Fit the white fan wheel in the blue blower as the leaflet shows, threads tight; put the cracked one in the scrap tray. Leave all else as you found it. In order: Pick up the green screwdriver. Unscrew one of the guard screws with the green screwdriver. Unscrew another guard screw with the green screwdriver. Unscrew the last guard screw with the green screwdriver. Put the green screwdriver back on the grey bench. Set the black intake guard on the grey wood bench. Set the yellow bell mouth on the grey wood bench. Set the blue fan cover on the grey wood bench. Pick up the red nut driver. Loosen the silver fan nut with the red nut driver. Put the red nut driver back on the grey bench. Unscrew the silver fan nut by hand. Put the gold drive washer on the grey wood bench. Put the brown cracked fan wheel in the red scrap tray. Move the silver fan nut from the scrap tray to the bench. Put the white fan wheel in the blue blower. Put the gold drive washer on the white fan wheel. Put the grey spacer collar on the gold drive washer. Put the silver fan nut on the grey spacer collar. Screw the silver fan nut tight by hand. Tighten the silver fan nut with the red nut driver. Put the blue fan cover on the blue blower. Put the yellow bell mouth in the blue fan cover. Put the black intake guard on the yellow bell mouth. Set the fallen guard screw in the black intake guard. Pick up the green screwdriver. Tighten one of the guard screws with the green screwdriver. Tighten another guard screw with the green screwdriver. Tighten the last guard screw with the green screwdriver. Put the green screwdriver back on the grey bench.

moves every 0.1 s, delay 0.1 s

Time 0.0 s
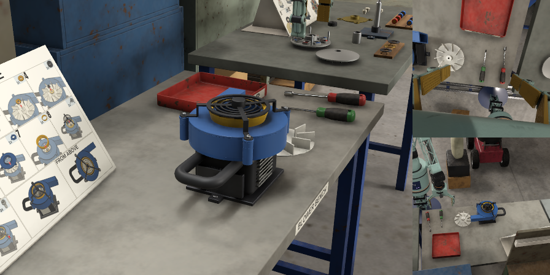C525 R568601623500600500549500587176e649430617

hold
R500500501
R501500501
R501500503 B500501501
R501500504 B500502502
R501500505500501500500 B500503503
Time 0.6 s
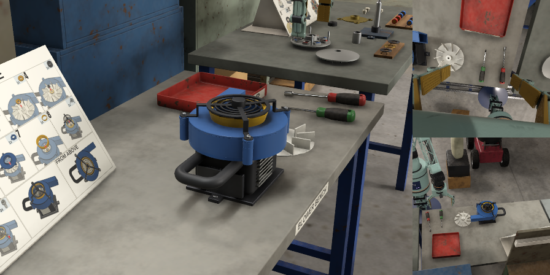C525 R569601624500600500549500587176e649430617

R502500506 B500504503
R503500508 B500505503
R503500509500501500500 B500505503
R503500511 B500505504
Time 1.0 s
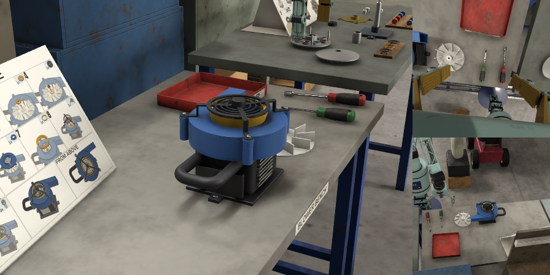C525 R569601623500600500549500587176e649430616

R503500512 B500506505
R504500513500501500500 B500507506
R504500514 B500508506
R505499515501502500500 B500508507
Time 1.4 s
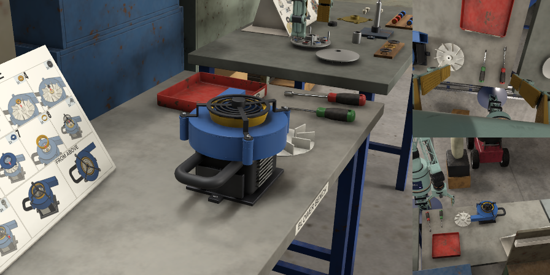C525 R569601624500600499549501587176e648429616

R505500516 B500509507
R506500517 B500510507
R506500519500502500500 B501510508
R506500519 B501510508
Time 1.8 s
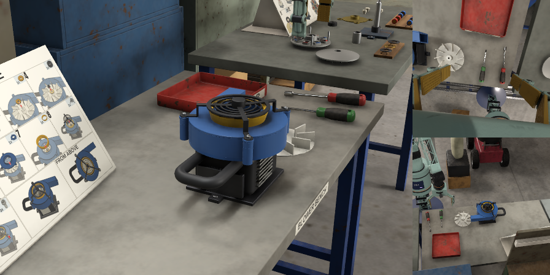C525 R569601624500600500549500587176e648429614

R507501521501502499500 B500511509
R508500521501502499500 B500512509
R507500522501502500500 B501513510
R508500524500502500500 B501513510
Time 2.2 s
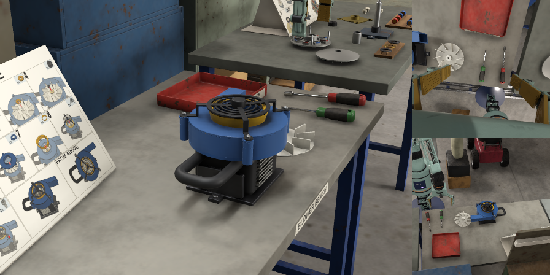C525 R569601624500600500549500587176e646428612

R509500524500502500500 B501513510
R509500525501502500500 B501514511
R509500525501502500500 B501515511
R510500526501503499500 B501515512
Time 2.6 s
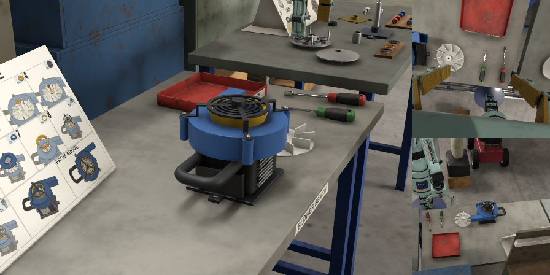C525 R569601624499600499549501587176e645427610

R510500528501503499500 B502515512
R511500528501503500500 B502515512
R511500528501502500500 B501516512
R512499528501502500500 B502517513
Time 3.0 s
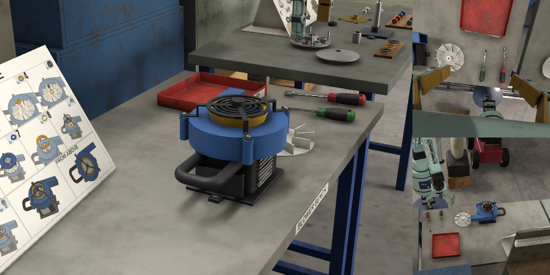C525 R568601624500600499550501587176e644427607

R511500529501503499500 B503517513
R511501530501503499500 B502517513
R513500530501503499500 B502517513
R513499531501503500500 B503517514
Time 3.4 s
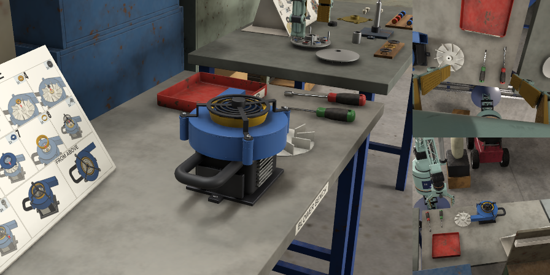C525 R569601624500600499549501587176e642426604

R512501531501503500500 B503517514
R514500531 B503518514
R514500531501502499500 B504518514
R514500531501503499500 B504518514
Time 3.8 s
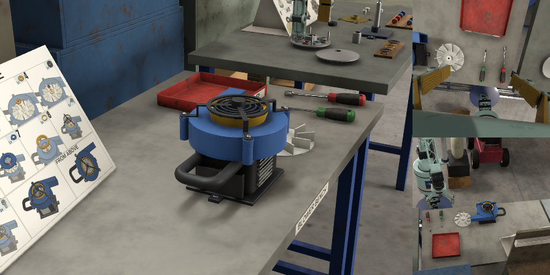C525 R569601624499600499549501587176e641426601

R514500531501503500500 B504518514
R515500531501503500500 B504518514
R514500531501503499500 B504518514
R515500531501503499500 B504518514
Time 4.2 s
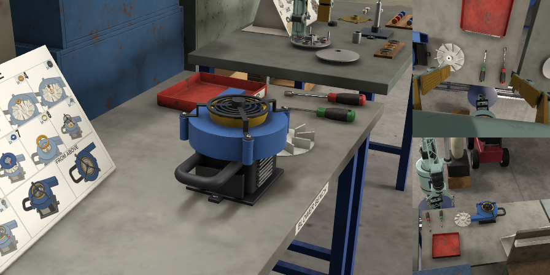C525 R569601624499600499549501587176e639425597

R515500531501503500500 B505518514
R515500531501503500500 B505518514
R515500531501503499500 B505518514
R515499530501503499500 B505517514
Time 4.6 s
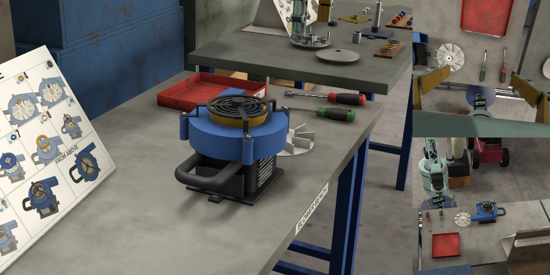C525 R569601624499600499549501587176e637425594

R515500530501503499500 B505517514
R516500529501503499500 B505517514
R515500529501503500500 B506517514
R514501529501503500500 B506517513
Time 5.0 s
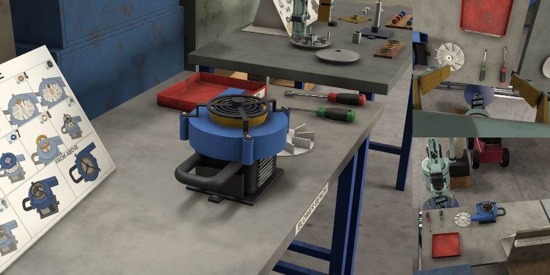C525 R569601624500600499549501587176e636425591

R515500528501503499500 B505516513
R516500527502503499500 B505516513
R515500527 B506516513
R515500526501502500500 B506515512
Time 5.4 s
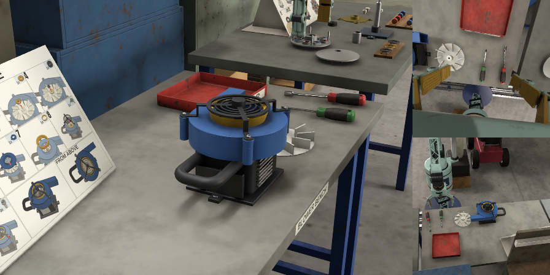C525 R569601624500600499550501587176e634425587

R514500526501503500500 B506515512
R514500525501503499500 B506514512
R513500524501502499500 B506514512
R513500524501502499500 B505514512
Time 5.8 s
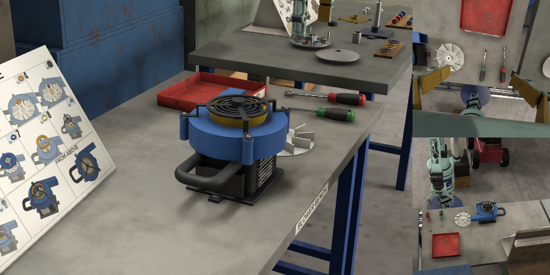C525 R569601624499600499550501587176e632425584

R514500523501502500500 B505513511
R513500522501502500500 B506512510
R512500522501502500500 B506512510
R512500520501502499500 B505512510
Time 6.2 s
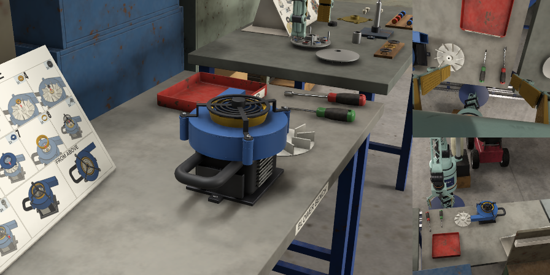C525 R569601624499600500549501587176e631425582

R512500518501502499500 B505511510
R511501519501502499500 B505510509
R511500518500502500500 B505510508
R510499516500502500500 B504509508
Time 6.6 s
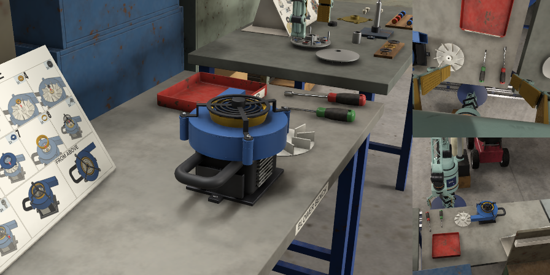C525 R569601624500600500549500587176e629425579

R509500516 B504509508
R509500514501501500500 B504508507
R508500514501502500500 B504508506
R508500513 B504507506
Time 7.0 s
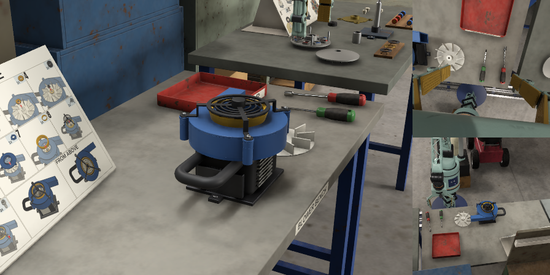C525 R569601623499600499549501587176e629425577

R507500512 B504506506
R506501510500501499500 B503506505
R506500509 B502505505
R506500508501501500500 B502505504
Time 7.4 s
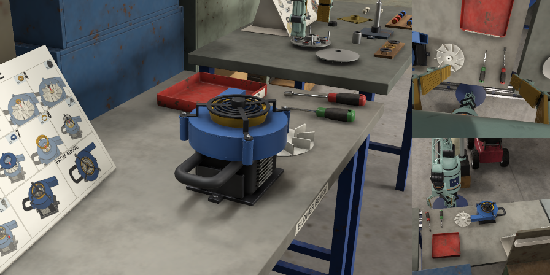C525 R569601624500600499550501587176e628426576

R505500507 B502504504
R504499505 B502503503
R502500505500501500500 B502502503
R502501504 B501502502
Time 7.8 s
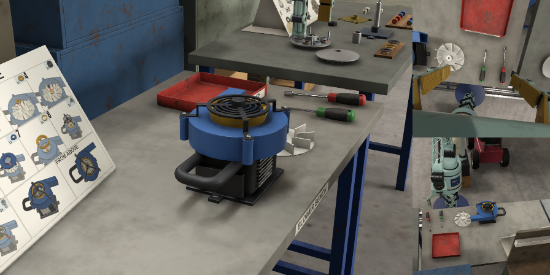C525 R569601623500600500549500587176e627426575

R502500502
R501500501 B501501500
hold
hold
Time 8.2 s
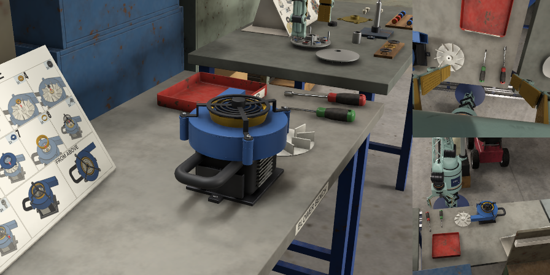C525 R569601623500600500550500587176e627426575

hold
hold
R500500500
hold
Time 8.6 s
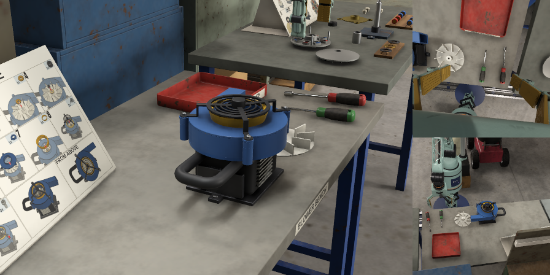C525 R569601623500600500550500587176e627426575

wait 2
R500504500e500504500
R500512500e500512500
R500520500e500520500
R500522500e500523500
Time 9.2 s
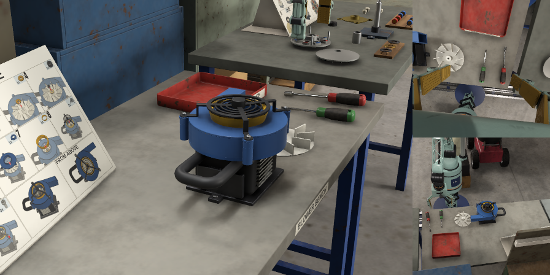C525 R569603623500600500550500587176e627428575

R500519500e501520499
R500513500e501513499
hold
hold
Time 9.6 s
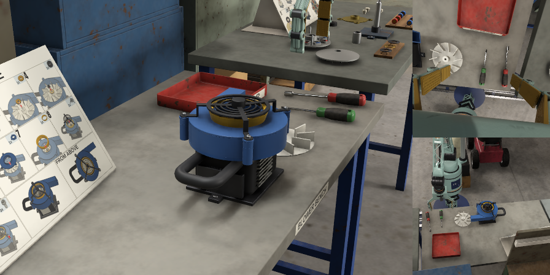C525 R569611623500600500550500587176e627436575

hold
hold
hold
R509511497500500500460
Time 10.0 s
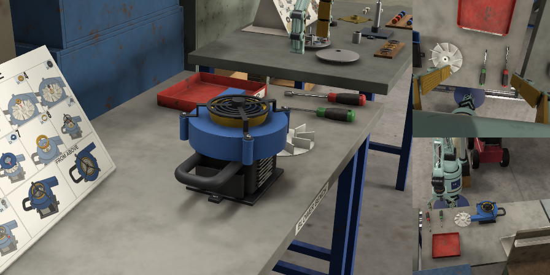C525 R569611623500600500550500587176e627436575

R518524495500500500460
R526535493500499500460
R529539492500499500460
R531540491500500500460
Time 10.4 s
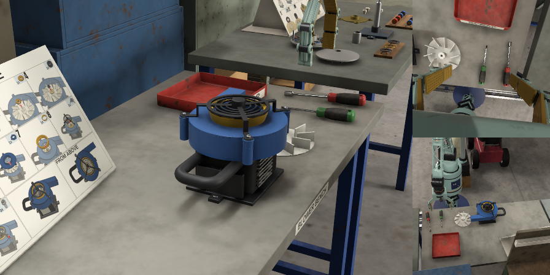C525 R575620622500600500549500587162e626438578

R530539492500500500460
R525531493501500500460
R519522495501500499460
R509511497500500499460
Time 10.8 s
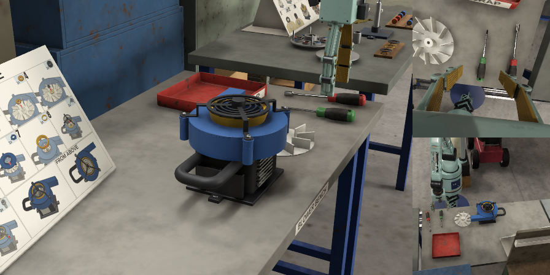C525 R587636618499600500549501587109e622443586

R503504499500499499464
hold
hold
hold
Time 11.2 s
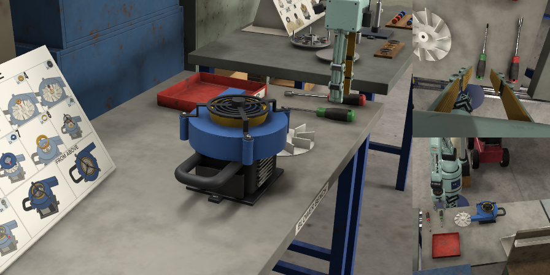C525 R589638617500600500548500588059e621444587

hold
R500516500500501500500
R501532500
R500538500
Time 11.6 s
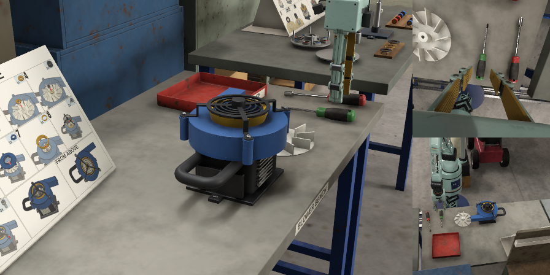C525 R589640617500600500549500587058e620445588

R501529499
R500516499
hold
hold
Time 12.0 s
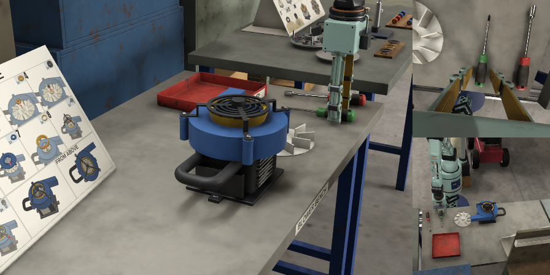C525 R589653617500600500549500587058e612454596

R500500500500500500460
R500501500500500500460
R500500500500500500460
R500500500500500500460
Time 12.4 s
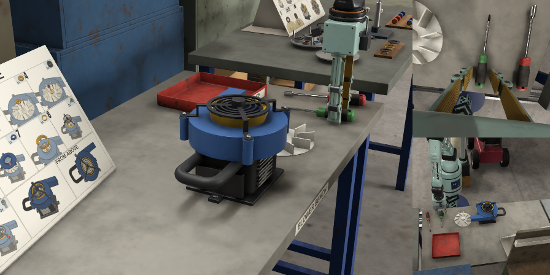C525 R589653617500600500549500587048e612454596

R500500500500500500466
hold
R500498500
R500488500
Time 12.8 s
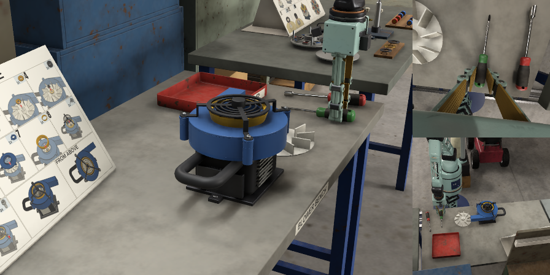C525 R589653617500600500549500587032e612454596

R500477500
R501474500
R500478500
R500488500
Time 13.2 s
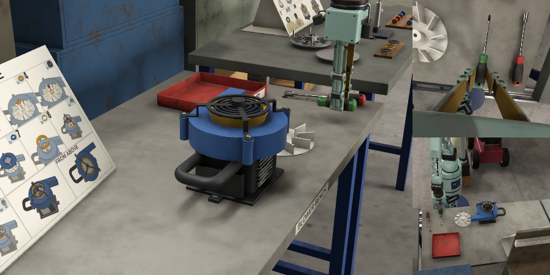C525 R589644617500600500549500587032e616449591

R500495500
hold
hold
R496492486497505496500
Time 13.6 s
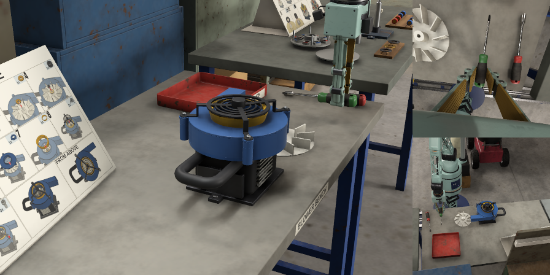C525 R589642617500600500549500587032e618447589

R492483470493509491500
R488476457490513486500
R487474452488514485500
R485473449485516484500
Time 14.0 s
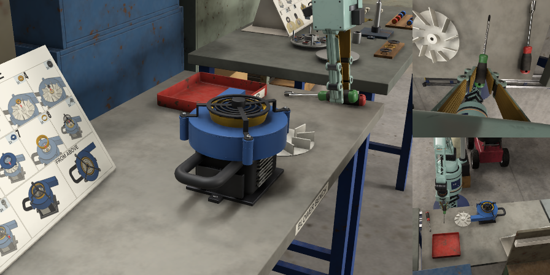C525 R586635605513599490561500579031e615445583

R483473450483517484500
R480474452480518484500
R479474454478519485500
R480475458476520487500
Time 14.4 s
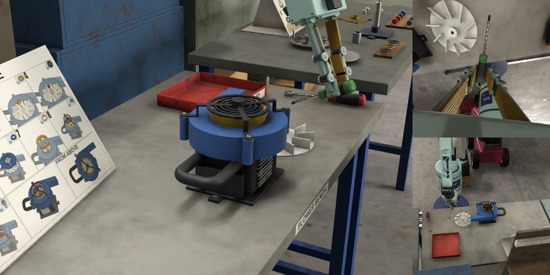C525 R578624585529590466578499563031e608448577

R480477462475521488500
R481479467475521489500
R482481471474521490500
R485483474474520492500
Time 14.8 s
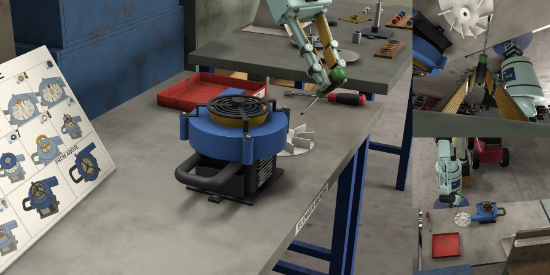C525 R570614569529570434592500540031e600456585

R488486478473521494500
R491489481473521495500
R495492487473521497500
R498498494474521498500
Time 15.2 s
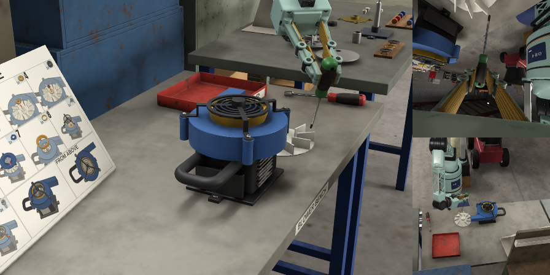C525 R565609561512541409599501514031e596468599

R501503502474520499500
R503509509475519501500
R505514513477518502500
R504520511482514501500
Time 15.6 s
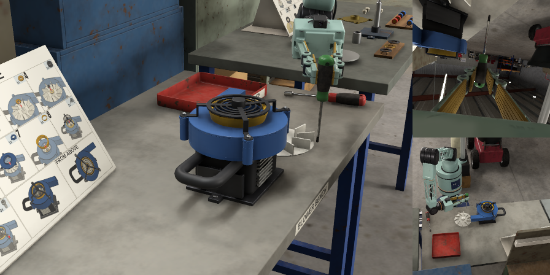C525 R565611562486507401599502486031e596487621

R503524507489509500500
R501518502
R501507501500500500500
R500501499
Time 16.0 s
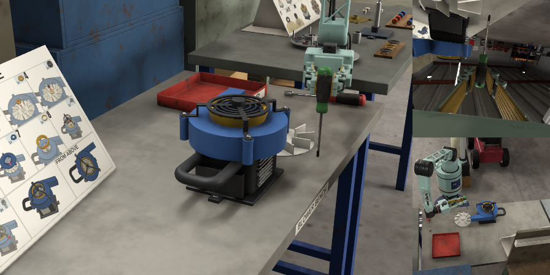C525 R566619564475492404597500475031e596508636

hold
hold
R500502500
R500504500
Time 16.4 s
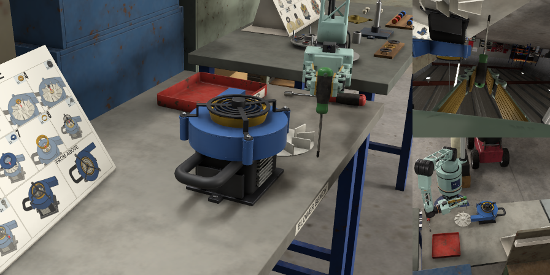C525 R566619564476494403597500475031e596507635

R500506500
R500506500
R500506500
R500500500500500500500
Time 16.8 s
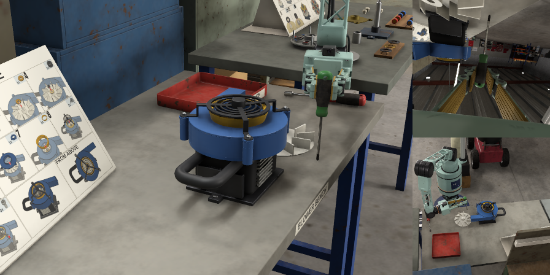C525 R566620564476493403597500475031e595509636

hold
hold
hold
hold
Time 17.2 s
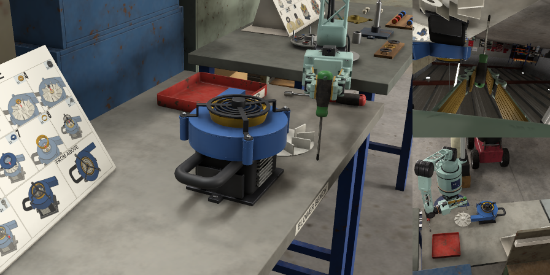C525 R566620564476493403597500475031e595509636

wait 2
R500502500
R500504500501500500500
R500504500503500499500
R499503500506500498500
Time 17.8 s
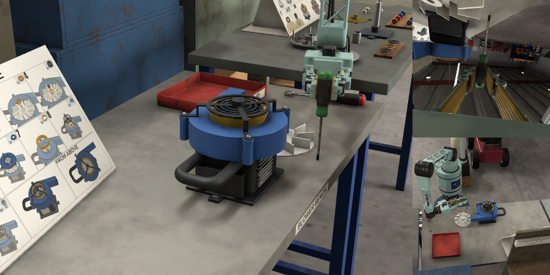C525 R566620564476493403597500475031e595509636

R499503500510500498500
R499503500513501497500
R500503500516501497500
R500503499518500497500
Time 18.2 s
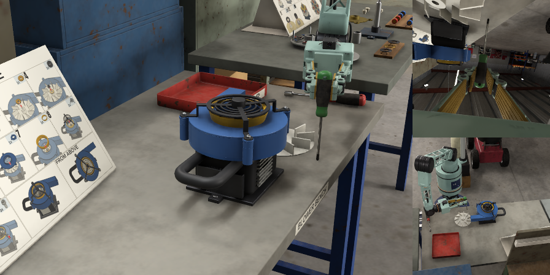C525 R566620564475505403597499475031e598501633

R499503500519500496500
R499503500519499495500
R499503500519499495500
R499503499519500496500
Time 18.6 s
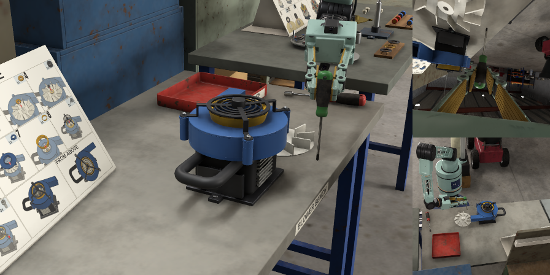C525 R566620564476531408597500475031e604481622

R500503498519500496500
R500503498519500496500
R500504499519500495500
R499504499519500495500
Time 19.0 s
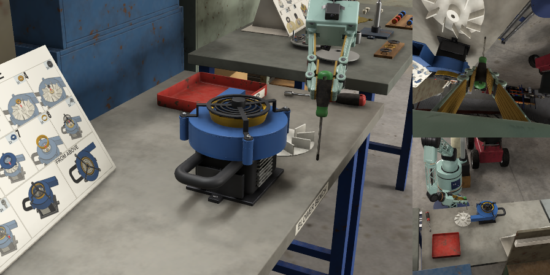C525 R566619564479555419597500475031e610463607

R499504498519500496500
R500504498519499496500
R500504498519500496500
R500504498519500495500
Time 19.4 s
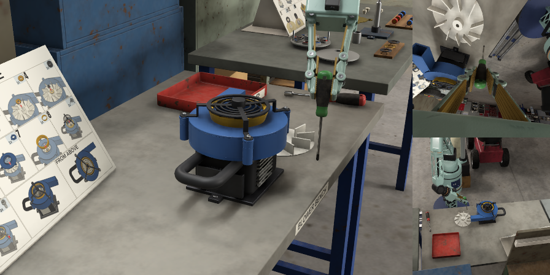C525 R566619563483575436597500475031e615449589

R500504497519500495500
R500504497519500495500
R500504498519500496500
R499504498519500496500
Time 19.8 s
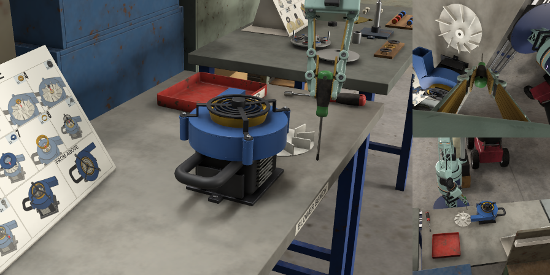C525 R566619563489589456597500475031e619439572

R500504498519500496500
R500504497519500496500
R500504498517500496500
R499504498513500497500
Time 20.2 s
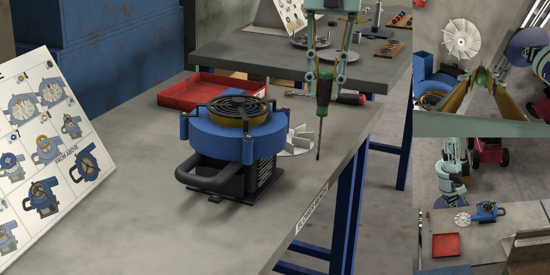C525 R566619562494598479597500475031e621433557

R499503499
R500503499503500500500
hold
hold
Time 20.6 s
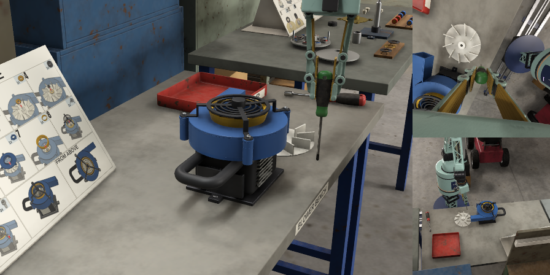C525 R566619562497599487597500475030e621432550

R499490496504500499500
R498477492507500499500
R498472487509500498500
R497478488509500498500
